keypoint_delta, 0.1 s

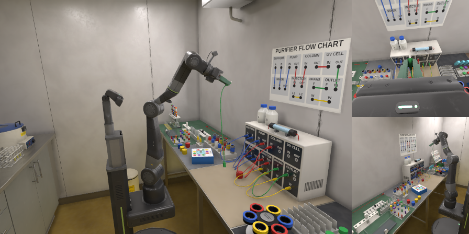R 268 89 1111, 81 54 22, 26 0 -97, 13. Base. Camera 683, -1 23 97, 100 4 0

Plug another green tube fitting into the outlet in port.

R500500500503500489496500513 B498456500
